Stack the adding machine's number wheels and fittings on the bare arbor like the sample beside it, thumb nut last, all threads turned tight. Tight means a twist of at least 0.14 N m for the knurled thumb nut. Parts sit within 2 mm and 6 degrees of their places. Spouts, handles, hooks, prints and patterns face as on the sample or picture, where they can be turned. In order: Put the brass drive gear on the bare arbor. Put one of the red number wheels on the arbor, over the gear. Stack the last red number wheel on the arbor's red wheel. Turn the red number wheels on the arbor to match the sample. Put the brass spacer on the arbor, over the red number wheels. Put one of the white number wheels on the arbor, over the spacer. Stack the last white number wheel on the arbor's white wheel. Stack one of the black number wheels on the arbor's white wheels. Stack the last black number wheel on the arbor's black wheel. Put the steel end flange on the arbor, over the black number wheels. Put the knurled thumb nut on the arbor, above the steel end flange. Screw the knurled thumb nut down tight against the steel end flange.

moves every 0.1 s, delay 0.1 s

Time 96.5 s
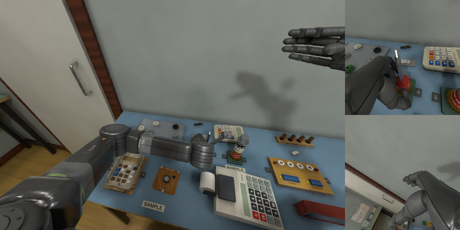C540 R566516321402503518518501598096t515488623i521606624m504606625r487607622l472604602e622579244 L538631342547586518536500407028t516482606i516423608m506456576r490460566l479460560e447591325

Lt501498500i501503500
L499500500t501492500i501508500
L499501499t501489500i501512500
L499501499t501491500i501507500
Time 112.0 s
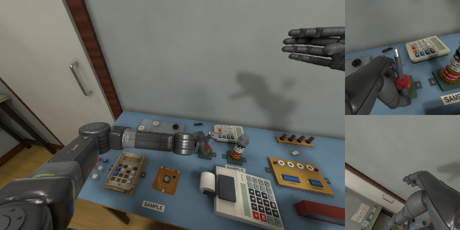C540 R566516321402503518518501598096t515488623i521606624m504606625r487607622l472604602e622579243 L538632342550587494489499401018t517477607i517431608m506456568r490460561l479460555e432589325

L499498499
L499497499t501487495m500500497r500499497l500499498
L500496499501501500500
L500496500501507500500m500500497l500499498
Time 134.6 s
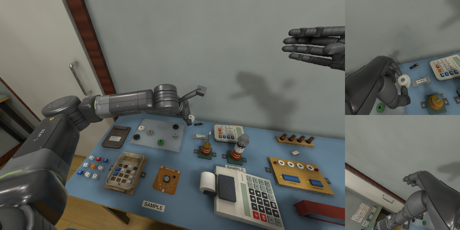C540 R566516321402503518518501598096t515488623i521606624m504606625r487607622l472604602e622579243 L522597352539592499496500400018t516475607i517430608m506455564r490457557l478458552e425564330

L530498474500502500500e533500508
L521499480e524501505
L511499490
hold
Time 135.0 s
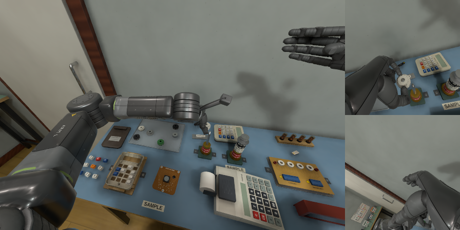C540 R566516321402503518518501598096t515488623i521606624m504606625r487607622l472604602e622579244 L534597342539592498494500400018t516475607i517430608m506455564r490457557l478458552e436564332

hold
L498499499
L499500499
L505503498
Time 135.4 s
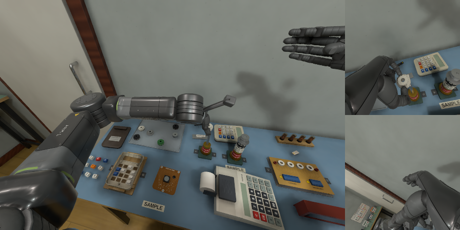C540 R566516321402503518518501598096t515488623i521606624m504606625r487607622l472604602e622579243 L534597342539592498494500400018t516475607i517430608m506455564r490457557l478458552e436565332

L509506497500498500500
L507508498
L502510499
L499511499
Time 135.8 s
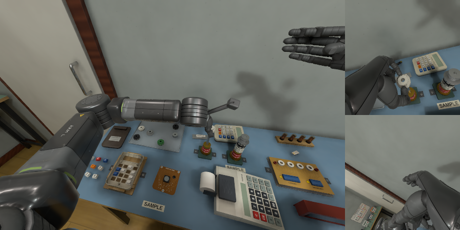C540 R566516321402503518518501598096t515488623i521606624m504606625r487607622l472604602e622579243 L537600341539592498496500400018t516475607i517430608m506455564r490457557l478458552e439567332

L499511499
L499512500
L499512499
L499507499
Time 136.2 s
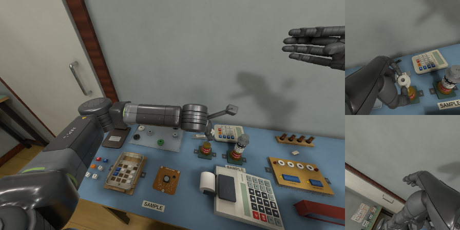C540 R566516321402503518518501598096t515488623i521606624m504606625r487607622l472604602e622579243 L537606341539592498496500400018t516475607i517430608m506455564r490457557l478458552e439570332

hold
hold
hold
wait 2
L498499500t503485494m500500499r499500499l500500499
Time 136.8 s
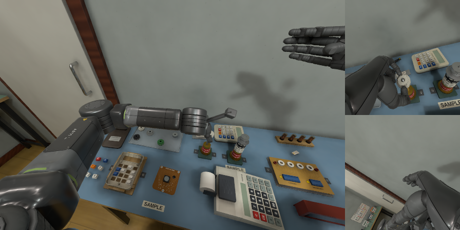C540 R566516321402503518518501598096t515488623i521606624m504606625r487607622l472604602e622579243 L537607341539592498496500400018t516475607i517430608m506455564r490457557l478458552e439570332

hold
hold
hold
L498510499e498503499
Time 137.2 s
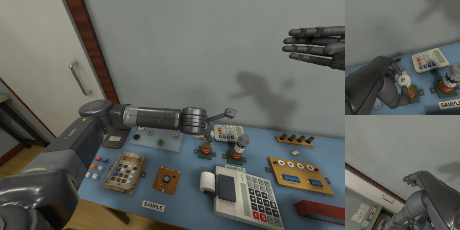C540 R566516321402503518518501598096t515488623i521606624m504606625r487607622l472604602e622579243 L537607342539592498496500400018t517476607i517431608m506455563r489457556l478458551e439570332

L499522499e498509498
L499530499e498515497
L499531499e498517496
L498526500e498514496
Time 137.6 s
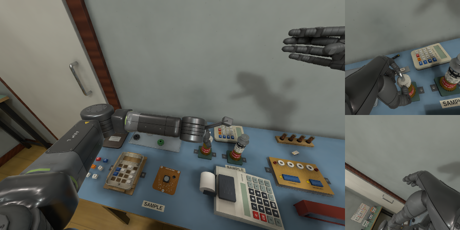C540 R566516321402503518518501598096t515488623i521606624m504606625r487607622l472604602e622579243 L537618341539592498496500400018t518475607i517430608m506455563r489457556l478458551e438576330

L499518499e499509497
L499509499
Lt500488496i502511496
Lt500496499i501504499
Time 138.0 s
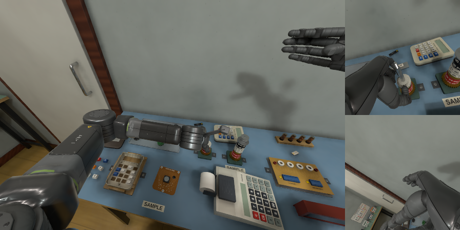C540 R566517321402503518518501598096t515488623i521606624m504606625r487607622l472604602e622579243 L537624342539592498496500400018t518475607i517430608m506455563r489457556l478458551e438578330

Lt500501500i500499500
Lt500502500
Lt500503500i500498500
Lt500503500i500497500
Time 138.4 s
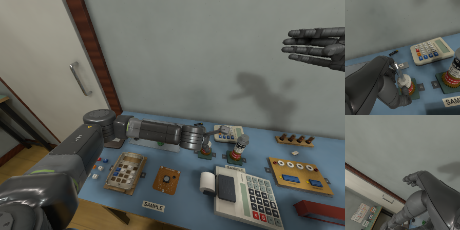C540 R566517321402503518518501598096t515488623i521606624m504606625r487607622l472604602e622579243 L537624342539592498496500400020t518477607i517429608m506455563r489457556l478458551e438578330

Lt499503500i499496500m500501505r500501502l500501501
Lm500502507r500502506l501502505
Lm500502507r500501504l501501504
Lm500500506r501503504l501501506
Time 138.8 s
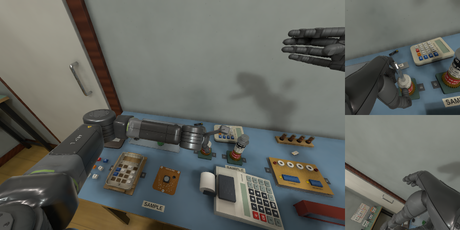C540 R566517321402503518518501598096t515488623i521606624m504606625r487607622l472604602e622579243 L537624342539592498496500400024t517480607i516425608m506457569r490459560l478460555e438578330

Lm500499504r501502504
Lm500499503l501501503
Lr500500502
Lt500500499r500499502l500500501
hold
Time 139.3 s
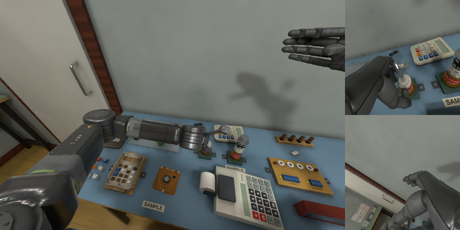C540 R566517321402503518518501598096t515488623i521606624m504606625r487607622l472604602e622579243 L537624342539592498496500400024t517480606i516425608m506456574r491460565l479461559e438578330

L499500499t500497500i500503500
L501502500t500491500i501509500
L502504500t500496500i500502499
L501503500t500496499i501505498m500500499r499500499l501500499
Lt501492497i502508496m500500497r500500497l501500497
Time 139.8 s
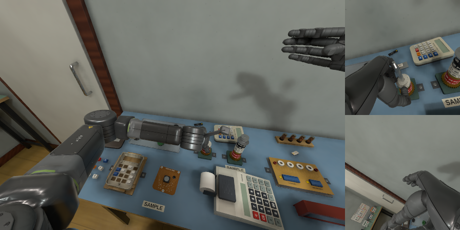C540 R566516321402503518518501598096t515488623i521606624m504606625r487607622l472604602e622579244 L537625342539592498496500400018t516476606i517430607m506456574r490460565l479461559e439579330

L500499500t501489496i502511496r500500497
Lm500500497r500500497l501500497
L500497500t502487496i502512496m500500497r500500497
L500496500m500500497r500500497l500500498
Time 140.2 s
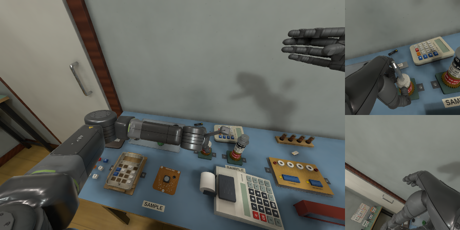C540 R566517321402503518518501598096t515488623i521606624m504606625r487607622l472604602e622579244 L537625342539592498496500400018t517476606i517431607m506456570r490460561l479461556e439579330

L500495500500503499500m500500497r500500497l500500498
L500495499500506499500m500500497r500500497l500500498
L500496499500505500500
Lm500500497r500499498l500499498
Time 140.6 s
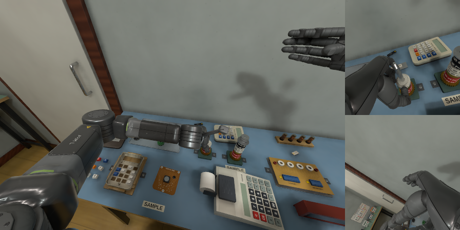C540 R566517321402503518518501598096t515488623i521606624m504606625r487607622l472604602e622579243 L537624342539592496490499400018t517476607i517431608m507456566r491460558l479461553e437578329

hold
hold
Lm500499498r499499499l500499499
L500500499500499499500
L500501499
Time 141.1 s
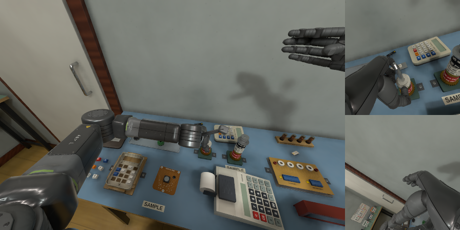C540 R566517321402503518518501598096t515488623i521606624m504606625r487607622l472604602e622579243 L537624342539592496490499400018t517476607i517431608m507455563r490459556l478459551e437578329

L500502499t501490497i501509497r500499500
Lt500497499i500503499
Lt500501500i500499500r500501500
Lt500502500r500501500
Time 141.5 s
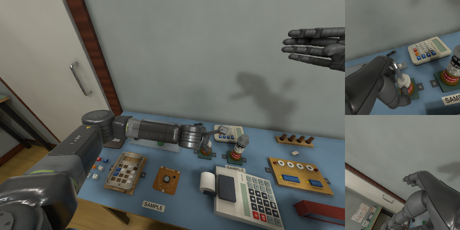C540 R566517321402503518518501598096t515488623i521606624m504606625r487607622l472604602e622579243 L537625342540592496491499400018t516476607i517431608m507455562r490458556l478459551e437579329

Lt500503500i500498500
Lt500503500i500497500
Lt500504500i500496500
Lt500502500m500501504r500501502l500501502
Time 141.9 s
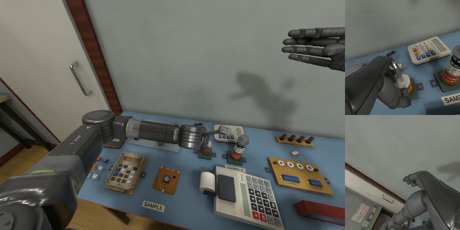C540 R566517321402503518518501598096t515488623i521606624m504606625r487607622l472604602e622579243 L538625342540592496491499400023t516480607i517428608m507455562r490459556l478459551e437579329

Lm500502507r500501505l500501503
Lm500502507
Li499500500m500500506r500500503l501501505
Lm500499505r500499504
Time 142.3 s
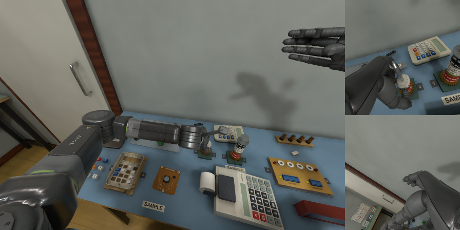C540 R566517321402503518518501598096t515488623i521606624m504606625r487607622l472604602e622579243 L538625342540592496491499400025t516481607i517425608m507457570r490460561l478460554e437579329

Lr500499504l501501504
Ll500500502
Lr500500502
Lt500497500i500503500m500500501l500500501
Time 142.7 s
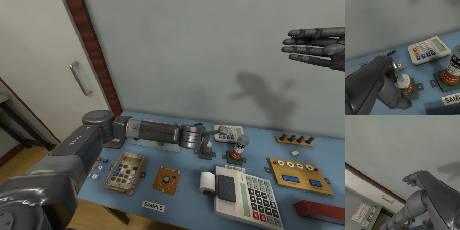C540 R566517321402503518518501598096t515488623i521606624m504606625r487607622l472604602e622579243 L537625342540592496491499400026t516481607i516425608m507456574r490459565l479461559e437579329

L499500500t501492500i501509500
Li501504500
Lt500498499i500502499m500500499r500500499l500500499
Lt500494497i501506496m500500497r500500497l500500497
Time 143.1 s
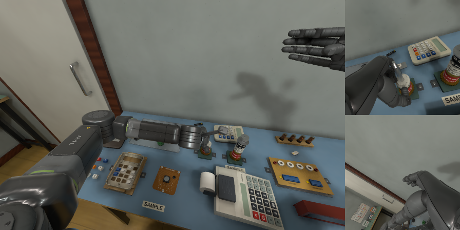C540 R566517321402503518518501598096t515488623i521606624m504606625r487607622l472604602e622579244 L537625342540592496491499400019t517477607i517430608m507456574r490460566l479461559e437579329

Lt501490496i502511495l501500497
L499498499m500500497r500500497l501499497
L499497499t501487496i502512496m500500497r500500497
L499496499501499500500m500500497r500500497l500500498
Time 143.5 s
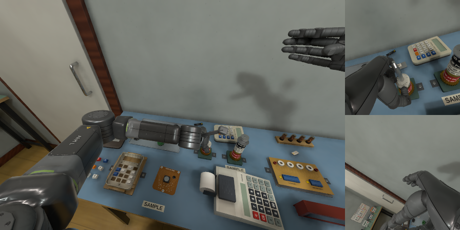C540 R566517321402503518518501598096t515488623i521606624m504606625r487607622l472604602e622579243 L537625342540592496491499400018t517476606i517431607m507456570r490460562l479460556e437579329

L499496499501495500500m500500497r500500497l500500498
L499496499500491500500m500500497r500500497l500500498
hold
Lm500500497r500499498l500499498
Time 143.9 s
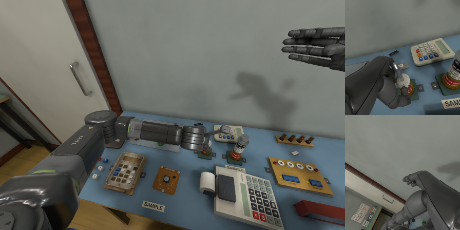C540 R566517321402503518518501598096t515488623i521606624m504606625r487607622l472604602e622579243 L537624342540592500499500400018t516476606i517431608m507456566r490460558l479460553e440580329

L499499500500499500500
hold
Lt502487496m500499498r499499499l500499499
hold
L499500499500499500500
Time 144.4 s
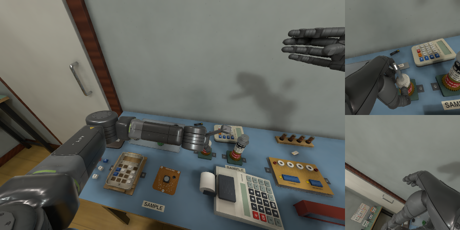C540 R566517321402503518518501598096t515488623i521606624m504606625r487607622l472604602e622579244 L537624342540592500500500400018t516476607i517431608m507455563r490458557l478459551e440580329

L499500499500498500500r500498499
L499502499
L499502499t501490497i501510497r500499500
Lt500497499i500503499r500501500
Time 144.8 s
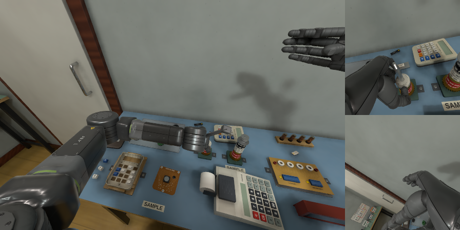C540 R566517321402503518518501598096t515488623i521606624m504606625r487607622l472604602e622579243 L537625342540592501502500400018t517476607i517431608m507455563r490457556l478458551e440581329

Lt500501500i500499500
L500499500t500502500r500501500
Lt500502500i500498500e501497502
Lt500503500i500498500
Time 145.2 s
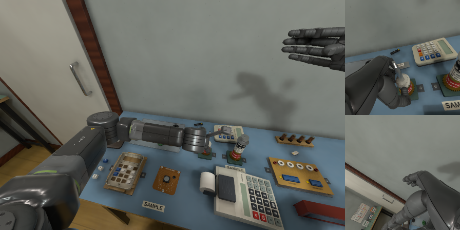C540 R566516321402503518518501598096t515488623i521606624m504606625r487607622l472604602e622579244 L537625342540592500502500400021t516478607i517429608m507455563r490458556l478458551e441580329

L499499499t499504500i499496500
Lm500500501r500500501l500500501
Lt500501500m500501505r500501504l500501504
Lm500500506l500501503
